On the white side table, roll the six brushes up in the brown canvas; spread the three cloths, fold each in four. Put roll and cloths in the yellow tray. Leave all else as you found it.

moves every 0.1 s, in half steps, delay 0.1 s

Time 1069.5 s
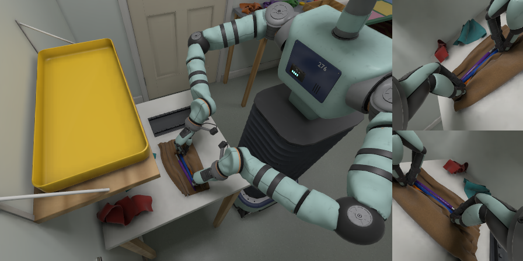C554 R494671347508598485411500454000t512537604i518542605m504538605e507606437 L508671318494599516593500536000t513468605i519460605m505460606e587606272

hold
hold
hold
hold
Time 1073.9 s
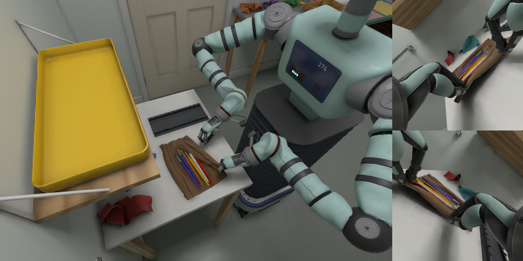C554 R515666357485596477413476456001t512532604i520545606m503545605e511617444 L529666327471596504590525535000t512468605i519460605m505460606e598616269

R478496504509502496500t500483500i499518499
R475496505510502494500i498510498m501510499
R473496505511502492500m500505500
R470494505511504492500t501499500m500503500e489472495
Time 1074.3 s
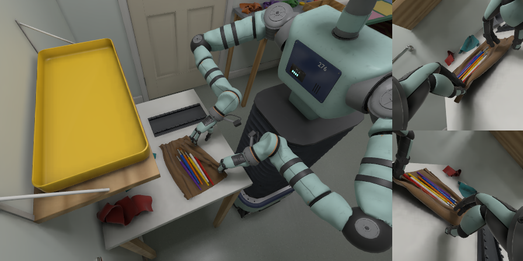C554 R510666358489598485412483456040t512512604i519566606m503564605e510613445 L529666327471596504590525535000t512468605i519460605m505460606e598616269

R472494506510504494500t501500500e489474495
R470496505510504494500 Le496496500
R470496505510502494500t500501500i500499500
R473494505510502494500t500501500 L502496501497500501500
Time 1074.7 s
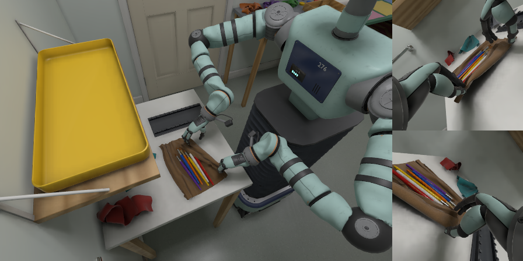C554 R503666360494600493410492458042t512512604i518567606m503565605e508608444 L529666327471596504590525535000t512468605i519460605m505460606e598615269

R475496505508502493500
R478496504507502495500 L504498502500500500500
R480496504506502496500
R483496503
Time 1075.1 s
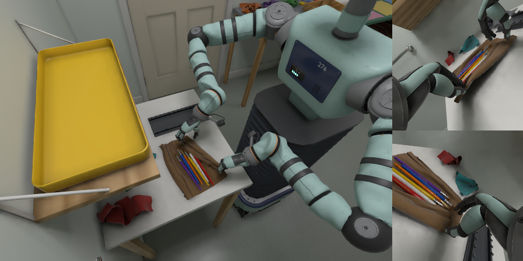C554 R497666361499600499409499459040t512513604i518566606m503565605e507604443 L529666327471596504590526535000t512468605i519460605m505460606e598615269

R487498504
R491500504500500500500
R492504503
R493508501
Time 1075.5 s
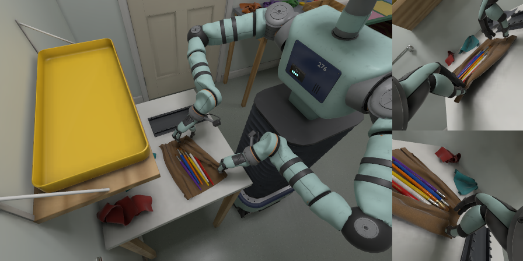C554 R494666361500600500409500459040t512513604i518566606m503565605e507604443 L529666327471596504590526535000t512468605i519460605m505460606e598615269

R495512502
R495514502
R495516502
R497514501
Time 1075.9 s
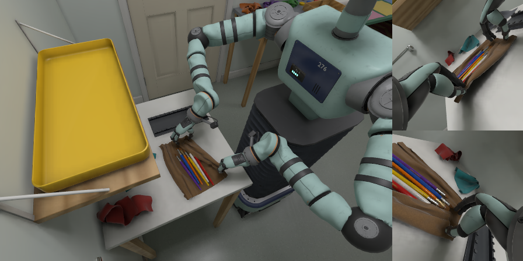C554 R492670361500600500409500459040t512513604i518566606m503565605e507605443 L529666327471596504590526535000t512468605i519460605m505460606e598615269

R497512501
R497508501
R501504503
hold
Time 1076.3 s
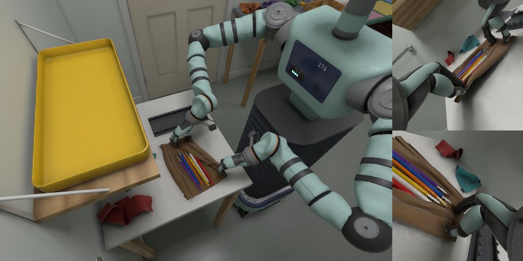C554 R491673361500600500409500459040t512513604i518566606m503565605e508607443 L529666327471596504590526535000t512468605i519460605m505460606e598615269

hold
Rt500502500i500498500m500499500
Rt500505500i500494500m500495500
hold
Rt500504500i500494500m500495500
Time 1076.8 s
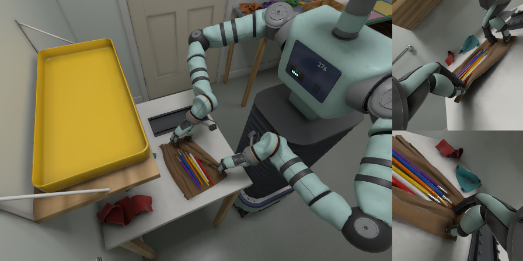C554 R492673361500600500409500459035t513515604i518562606m503563605e508607443 L529666327471596504590526535000t512468605i519460605m505460606e598615269

Rt500504500i500494500m500495500
Rt500504500i500494500m500495500
Rt500504500i500494500m500495500
Rt500504500i500494500m500495500
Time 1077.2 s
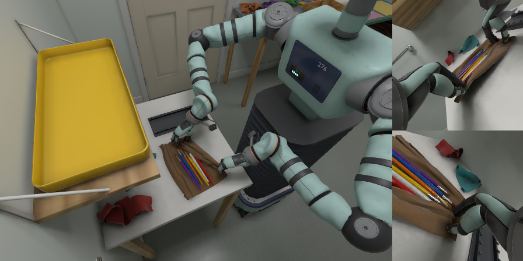C554 R492673361500600500409500459024t513520604i518555606m503557605e508607443 L529666327471596504590526535000t512468605i519460605m505460606e598615269

Rt500504500i500494500m500495500
Rt500504500i500494500m500495500
Rt500504500i500493500m500495500
Rt500505500i500493500m500495500
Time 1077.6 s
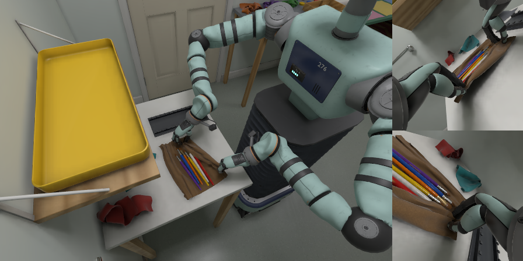C554 R492673361500600500409500459013t513524605i518548606m503551605e508607443 L529666327471596504590526535000t512468605i519460605m505460606e598615269

Rt500505500i500493499m500495500
Rt500505500i500493498m500495500
Rt500505500m500495500
Rt500505500m500495500
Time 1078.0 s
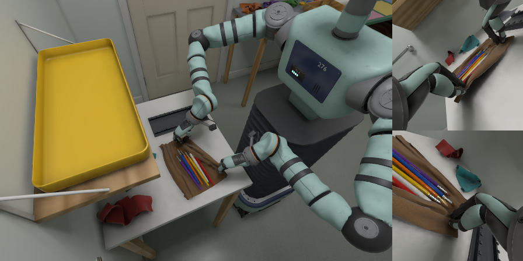C554 R492673361500600500409500459002t513529605i518541605m503545605e508607443 L529666327471596504590526535000t512468605i519460605m505460606e598615269

Rt500506500m500495500
Rt500507500i499497499m500495500
Rt500508500
Rt500509499
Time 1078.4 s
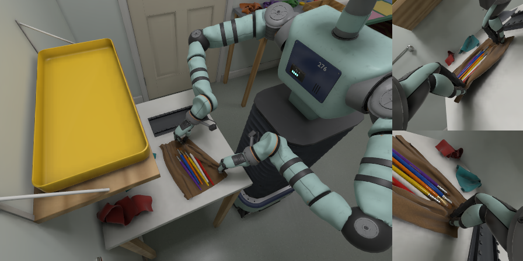C554 R492673361500600500409500459000t512531606i519542606m503540606e508607443 L529666327471596504590526535000t512468605i519460605m505460606e598615269

Rt501509498m500498499
Rt502516495i498490496m501496498
Rt503522492i498486494m501494497
Rt503523491i498485493
Rm500495497
hold
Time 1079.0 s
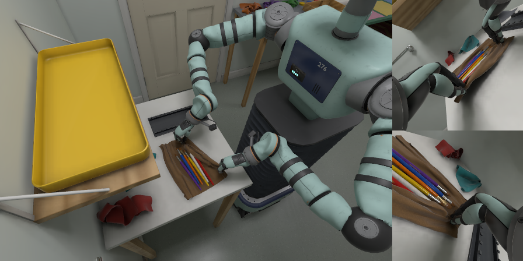C554 R492673361500600500409500459000t511534606i517542605m504537605e508607443 L529666327471596504590526535000t512468605i519460605m505460606e598615269

hold
hold
hold
hold
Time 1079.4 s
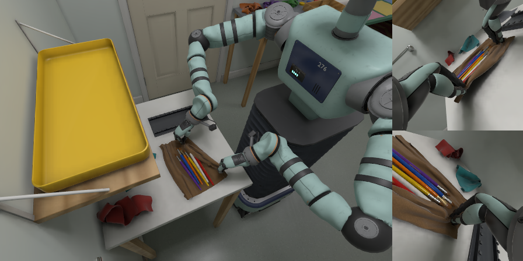C554 R492673361500600500409500459000t511537605i518542605m503537605e508607443 L529666327471596504590526535000t512468605i519460605m505460606e598615269

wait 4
R502492501 Lt502481493i497511495m499507497
R504486502499502502500 L500498500498498499500t502480492i497512494m500508496
R506482501498502504500
R506480501498500504500 L502500501499498497500t502480492i496511495
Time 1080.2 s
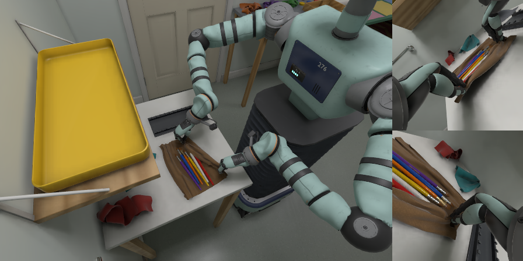C554 R492671362499600499409499460000t511537605i518542605m503537605e508607443 L529666327472596503590526535000t512468605i520461605m505460606e598616269

R508478502498500504500 L502500501499498497500
R510480503497500505500e497490501 L501500503498498499500
R510484503499500506500 L500500500498498499500i498512494
R512488504499500506500 L500500500496498498500
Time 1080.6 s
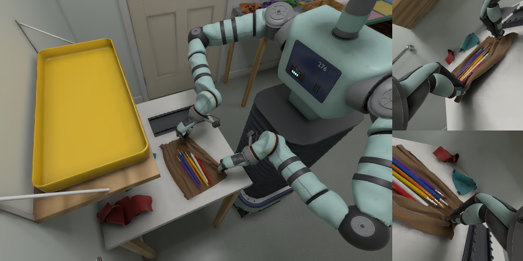C554 R493668362495600498409495459000t511537605i518542605m503537605e507605444 L529667327473596502590525536000t511469605i517461604m506461606e597616270

R513492504498500504500 L502500501496498498500
R513496504498500504500 L502498501498498499500
R517498506497500505500 L502498501498498499500
R519500507497500505500 L503498504498498499500i497510495
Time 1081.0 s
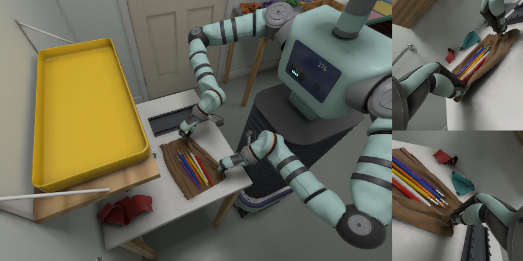C554 R496667362492600497409491459000t511537605i518542605m503537605e507606445 L529668327474597499590524537000t511469605i519463604m507460606e596617271

R521500508497500505500 L503498504496498498500
R522500509497500505500 L502498501496498498500
R524498510497500505500 L502498501498498499500t504478492
R526500511497500505500 L504498502497496501500
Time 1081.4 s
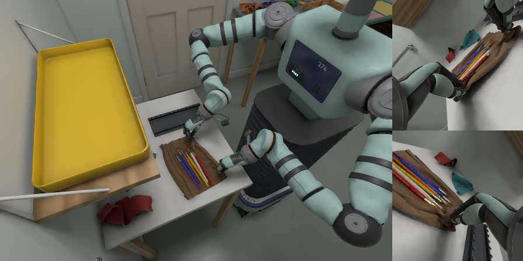C554 R500667364488599495409486460000t511537605i518542605m503537605e508608446 L529668327475597497589524538000t511469605i519463604m507460606e595618272

R526500511497500505500 L504500502
R526500511497500505500 L503500504496498498500
R524500510500500504500e503508499
R524500510500500504500e503506499 L504498502498498499500
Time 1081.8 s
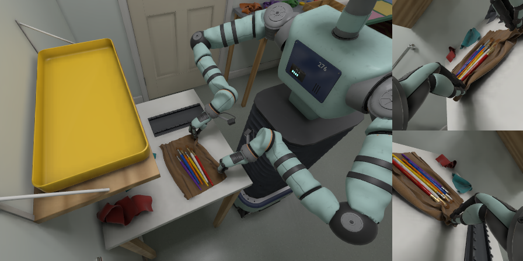C554 R505668366484598493410482460000t511537605i518542605m503537605e510612448 L530668328476597495589524539000t511469606i519462604m507460606e595620273

R524500510498500504500e505510503 L504500500498498499500
R522500509498500504500e505512503 L504500502
R521500508 L505500503498500499500
R521500508499500502500 L507498504
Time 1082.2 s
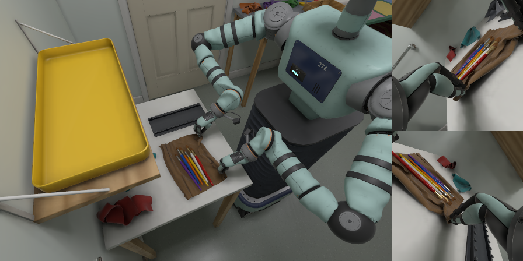C554 R510668368481598492411479460000t511537605i518542605m503537605e510614448 L530669328477597494588524540000t510469606i519462604m507459606e595621274

R521500508499500502500 L509498504497500501500e496500503
R521500511499500502500 L513500506
R521500511498500504500 L516500508498500499500
R521500511 L518500509
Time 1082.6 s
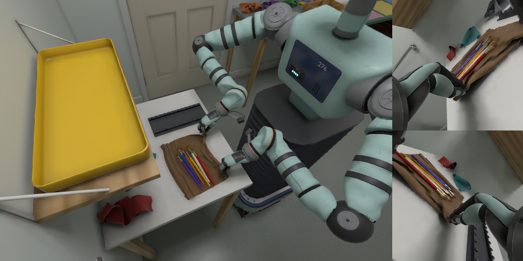C554 R514669370480597491411478460000t511537605i518542605m503537605e512616449 L532669329477597492588525540000t510469605i519463604m507459607e595621274

R521500511 L518498509
R521500511499500502500 L518498509
R521502511e504510500 L520500510497498501500
R520502510499500502500e503508499 L521500511
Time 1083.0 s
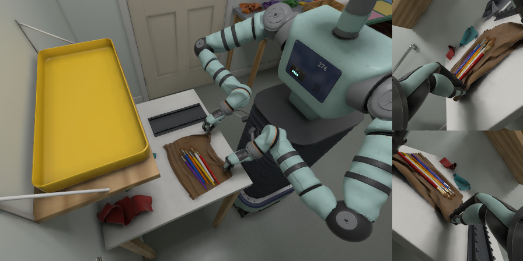C554 R519669372478597490411476460000t511537605i518542605m503537605e514620451 L536670330477597491588525540000t510469605i519463604m507459607e596624275

R519500507e506510501 L520500510
R519500507e508512502 L520500510
R518500509499500502500e508510502 L520500510498500499500
R516500508e506510501 L520500510
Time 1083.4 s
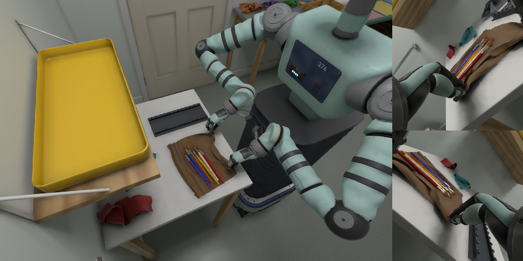C554 R522670374477597490412475460000t511537605i518542605m503537605e515622451 L540670333477597490588525540000t510469605i519463604m507459607e598627276

R514500507e504508500 L517500506
R513500506e504508500 L515498505499500502500
R509498504e504506500 L513498506
R507498504e503502499 L509500504
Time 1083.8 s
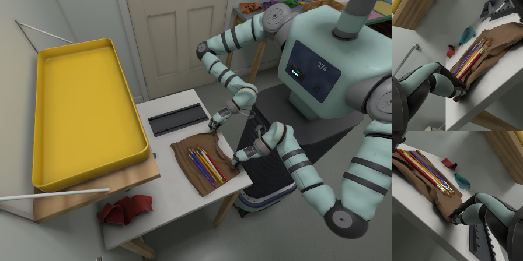C554 R525671375477597490412475460000t511537605i518542605m503537605e516624452 L543671334476597490588526540000t510469605i519463604m507459607e599630277

L505498503
hold
hold
hold
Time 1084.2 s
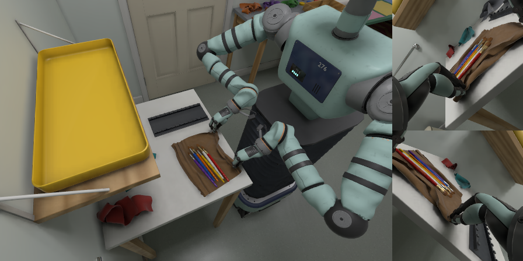C554 R526671376477597489412475460000t511537605i518542605m503537605e517625452 L544671334476597490588526540000t510469605i519463604m507459607e600631278

hold
R504496504 L504498502
R507496508501500498500 L507498504501500498500
R511498510502500496500 L509496504503500495500
R512498513503502495500 L509496504503500495500e496496500
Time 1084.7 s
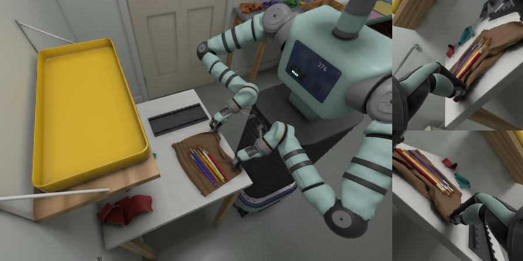C554 R526671377477597490412475460000t511537605i518542605m503537605e517625453 L545671334477597490588525540000t510469605i519463604m507459607e600631278

R512498513503502495500 L511498505501500494500e496496500
R513498513503500495500 L513498506501500494500
R514498516504500493500 L513498506504500493500
R514498516504500493500 L513498506504500493500
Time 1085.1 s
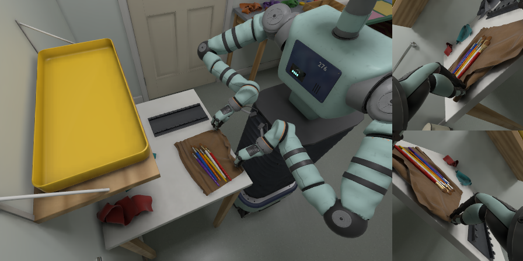C554 R529671379481598492410480460000t511537605i518542605m503537605e518625455 L547671336482598491589520540000t510469605i519463604m507459607e600631278

R514500516504500493500 L513498506504500493500
R514500516504500491500 L513500506504500491500
R515498514504500491500 L513500506504500491500
R513498513504500493500e497494505 L513498506504500493500
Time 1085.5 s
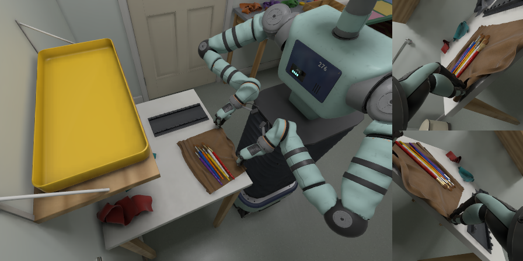C554 R532671383488599495409486460000t511537605i518542605m503537605e518625457 L549671337488599495590513541000t510469605i519463604m507459607e601632278

R512498513504500493500e496492504 L513498506504500493500
R511498510504500493500e498494504 L511498505502500492500
R510498507504500493500 L509498504502500492500
R511500505504500493500t504519493i498486494 L510498503504500493500i497509495
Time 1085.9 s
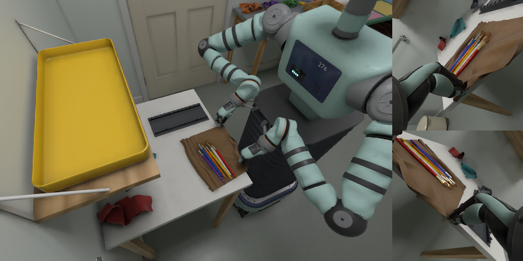C554 R534671386493600497409493460000t511537605i518542605m503537605e518624459 L552672338494600497591507541000t510469605i519463604m507459607e602633279

R507500504504500493500t503511496i499493497m501500499 L510498503503500495500t504486495i498502499m497503497
R505498503503500495500t502495500i500508501m500512501 L507500504503500495500t503500498i499490501m497493498
R504498502503500495500t502484500i500514500m500519501 L505500503503500495500t503510499i500482502m497485499
R504498502503500495500t502483499i499518500m500517500 L505498503503500495500t503513500i500480501m498484499
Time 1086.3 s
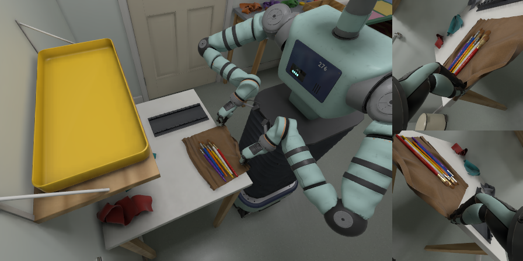C554 R536672386498600500409498459000t511536605i518542605m503540605e518624459 L553672339499600499591501541000t510468605i518460604m505457606e602633279

R504498502503500495500t502485499i499514498m501512500 L505498503503500495500t502512500i500485500
R504498502503500495500t500493499i500507499 L505500503503500495500t500506500i499494500m500495500
R504500502503500495500t500498500 L506500501503500495500t500501500i500499500
R504500502503500495500 L504498500503500495500
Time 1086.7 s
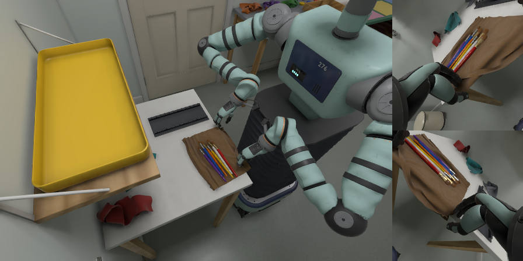C554 R536672387503600502409503459026t513520604i517559605m503558605e517623459 L554672339503600501591497541026t513480604i518441605m503441605e602633279

R504498500501500494500 L505498503503500495500
R506500501501500494500t500498500i500502500m500503500 L507500504503500495500t500502500i500498500m500498500
R507500504503500495500t500496500i500504500m500505500 L507500504503500495500t500505500i500495500m500495500
R507500504503500495500i500504500 L507500504501500494500e492494498
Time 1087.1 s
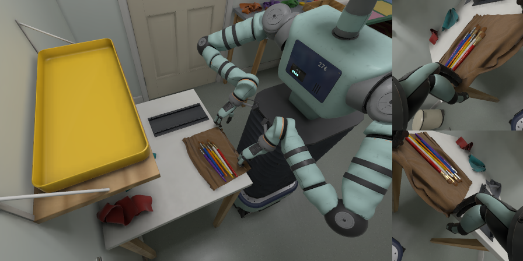C554 R537673387507600503409508459027t513520604i518559605m503559606e517622459 L556673340507600503591492541026t513480605i518442605m504441605e602632279

R507500504503500495500t500497500 L509500504501500494500m500497500
R509500504503500495500 L511500505503500495500
R512500504503500495500 L511502505503500495500
R513500504503500495500 L512502504504500493500
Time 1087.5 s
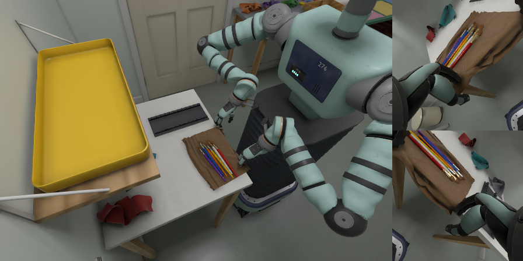C554 R539673388512599505409513460034t512516604i518563605m503563606e517622459 L557673341512599505590487541035t513484604i518437605m504437605e601632279

R511500505503500495500 L512500504504500493500
R509500504503500495500 L509500504503500495500
R507500504504500493500 L507500504503500495500
R506498501504500493500 L505498503503500495500
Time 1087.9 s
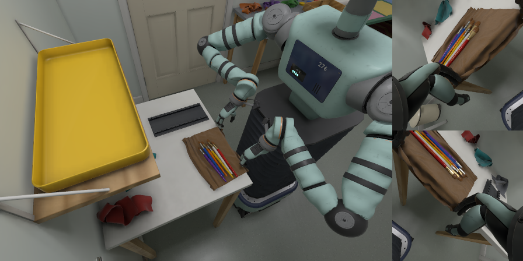C554 R541674389516598507410517460035t512516604i518563605m503563606e517622459 L560674342516598507590482540035t513484604i518437605m504437605e602632279

R504494500503500495500 L504492502503500495500
R504488502503500495500 L502486501504500493500
R504480502504500493500 L502480501504500493500
R502476501504500493500 L502476501504500493500
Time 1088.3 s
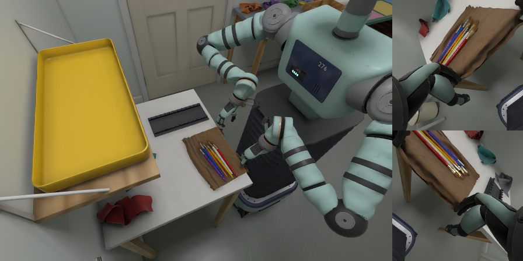C554 R542673389521597510411523460035t512516604i518563605m503563606e516621459 L560673342521597510589477540035t513484604i518437605m504437605e601631278

R502474501504500493500 L502474501502500492500
R502472501504500493500 L502472501502500492500
R502476501503500495500 L502476501
R503482499502500496500 L502482501502500496500
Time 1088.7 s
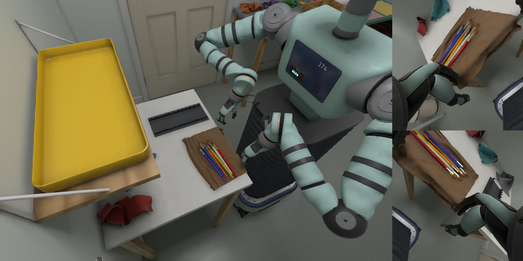C554 R542668389526596512412529461035t512516604i518563605m503563606e514617458 L560668342527596512587471539035t513484604i518437605m504437605e597627277

R503488499 L502488501
L502494501
hold
hold
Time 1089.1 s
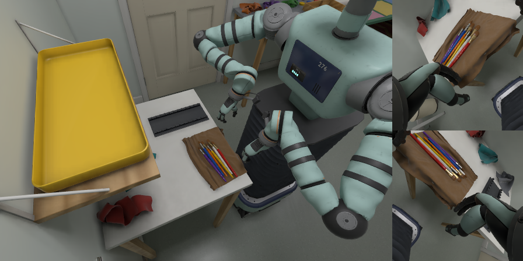C554 R542666389528595513413531461035t512516604i518563605m503563606e513615457 L560666342528595512587469539035t513484604i518437605m504437605e596626277

hold
R497494496t500503500i500498500m500497500 L496494498t500496500i500503500m500503500
R491490491t500505500i500496500m500494500 L490490497499500502500t500495500i500505500m500505500
R486490488499500502500i500496500 L485490495m500505500
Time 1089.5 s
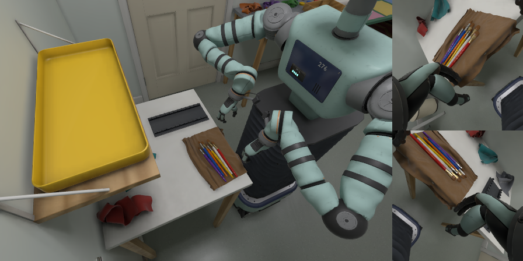C554 R542665389528595513413531461034t512516604i518563605m503563606e513615457 L560665342528595512587469539034t513484605i518437605m504437605e595625276

R485490486498500504500t500501500i500499500m500499500 L482488496499500502500t500496499m500501499
R481488484t501506499i500496500m500498499 L479488494500500504500t500499500m500502500
R478486482498500504500t500501500i500499500 L475488492t500496499i500503499
R477486479t501506499i500496499m500497499 L473486491498500504500t501491498i500507498m500504499
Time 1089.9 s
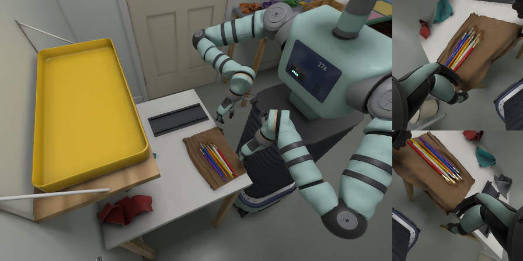C554 R538664386526596512413529461026t513520604i518559605m503558605e511613455 L556664341527596512587471539025t513479604i518442605m504441605e594624276

R475488479498500504500t500499500i500500501m500500501 L471486490t500501500i499500500m500501500
R471488477i500501500 L470488489498500504500t500503501i500498501m500499500
R470488476496500503500 L468488488
R469488478t500498501 L468488488498500504500e496502504
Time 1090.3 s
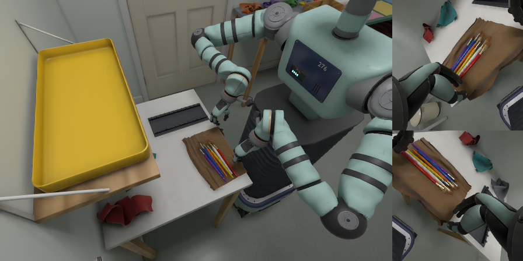C554 R531661381524596512412527461022t513523604i518557605m503557606e510611453 L549661338525596511588473539021t513477604i517444605m504443605e592622276

R469488478498500504500m500500499 L470490489498500504500
R469490478 L470490489
R468492479 L469490487
R468492484499500502500 L469492487499500502500
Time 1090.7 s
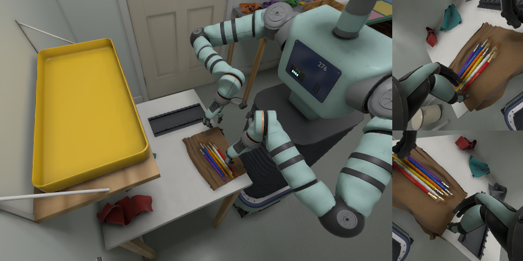C554 R524659375523597510412525461024t513521605i518558605m503557605e509609451 L541660335523597510588475539024t513479605i518443605m504442605e590621277

R468494484 L470496488498500504500
R466498483 L470498488
R464502482 L469500487
R462504483 L467504486
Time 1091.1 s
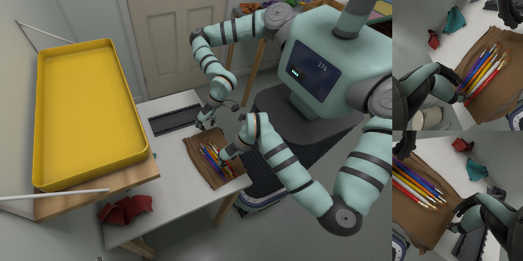C554 R516659371523597510412525461024t513521605i518558605m503557605e509609449 L534659332522597510589476540024t513479605i518443605m504442605e589621277

R459508484 L465508485
R458510481 L465510485
R458512481 L466512483
R462514483 L470514485
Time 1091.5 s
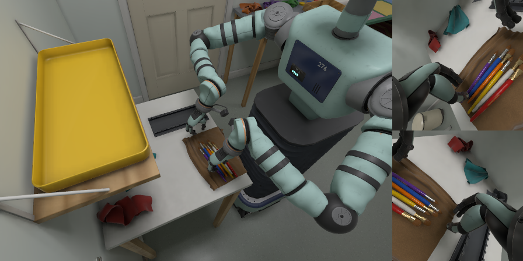C554 R507661367523597510412525461024t513521605i518558605m503557605e509610447 L526661329522597510589476540024t513479605i518443605m504442605e587621279

R469514487 L474516489
R479514489 L482514491
R486514493 L489512495
R493514496 L495514497
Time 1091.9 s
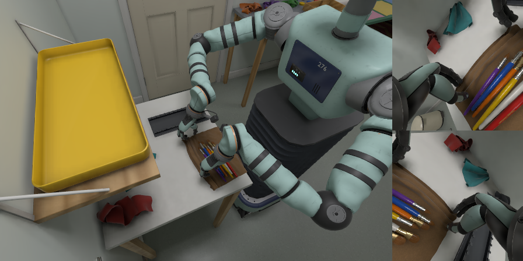C554 R499665364523597510412525460024t513521605i518558605m503557605e509612444 L519665326522597510589476540024t513479605i518443605m504442605e586623281

R498514499 L498514499
R500516500 L500514500
R500516500 L502516501
R502514501 L500516500
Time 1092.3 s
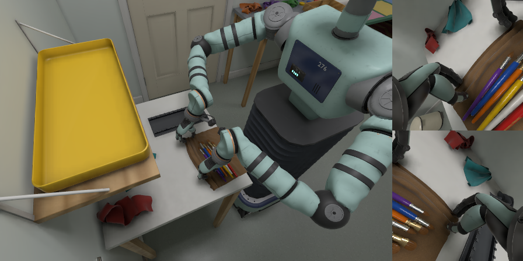C554 R498669363523597510411525461024t513521605i518558605m503557605e510614443 L518669325522597509589476540024t513479605i518443605m504442605e587624282

R502512501 L500514500
R500510500 L500508500
R500506500 L500504500
R500500500 L500502500i500499500
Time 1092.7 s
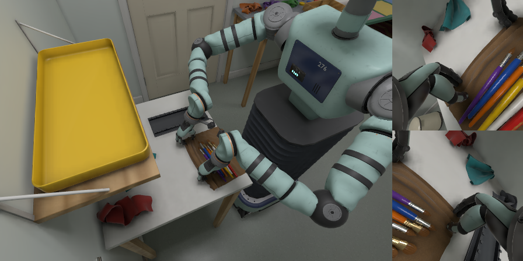C554 R497673363522597510411525460024t513521605i518558605m503557605e511616443 L518673325522597509589476540024t513479605i518443605m504442605e587626283

R498498499i500500501 L498500499
R495498497 L495500497
R493498496i500501501 L492500498i500497501
R493500496 L490500497i500496501
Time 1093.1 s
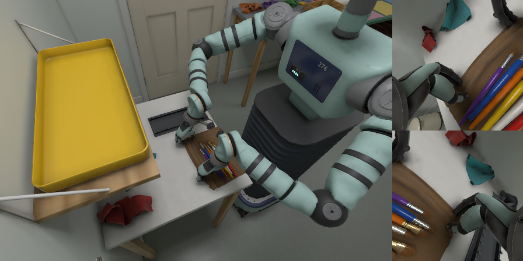C554 R497673363522597510411524460023t513521605i518556605m503557605e511616442 L517673325522597509589476540023t513479605i518445605m504443605e587626283

R492500498 L488498496m500499501
R490498497i500504501 L487500496i500495501
R488498496 L487500496i500495501
R488500496 L487500496
